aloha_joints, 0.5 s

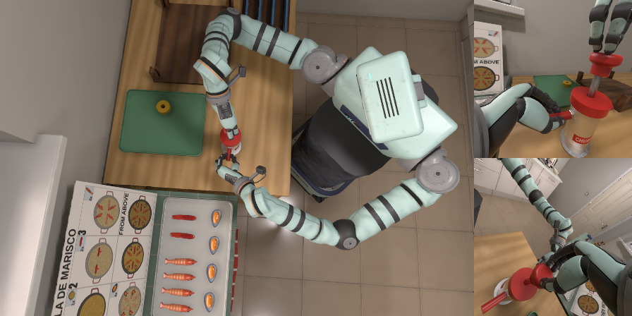R joints 71 87 -11 110 150 -105 18, 484 -261 221, 1 0 -100, 43 90 1, 21, tips 12 22 105, 20 56 105, 5 55 104. L joints 92 15 -47 73 106 -60 49, 531 -221 102, -54 -57 -62, -70 71 -4, 7, tips 13 -28 104, 17 -47 105, 4 -49 105. Torso joints 91. Base. Camera 648 -43 1067, -14 -16 -98, -75 66 0
[1.602, 0.269, -0.818, 1.274, 1.857, -1.054, 0.856, 0.09, 0.013, -0.028, 0.104, 0.017, -0.047, 0.105, 0.004, -0.049, 0.105, 1.246, 1.521, -0.193, 1.912, 2.619, -1.829, 0.317, 0.26, 0.012, 0.022, 0.105, 0.020, 0.056, 0.105, 0.005, 0.055, 0.104, 0.091, 0.000, 0.000, 0.000]

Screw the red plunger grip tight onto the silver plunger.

[1.604, 0.266, -0.819, 1.268, 1.857, -1.055, 0.855, 0.00, 0.012, -0.041, 0.100, 0.017, -0.042, 0.103, 0.004, -0.039, 0.100, 1.213, 1.625, -0.204, 2.023, 2.436, -1.675, 0.563, 0.26, 0.013, 0.022, 0.105, 0.020, 0.056, 0.105, 0.005, 0.057, 0.105, 0.090, 0.000, 0.000, 0.000]
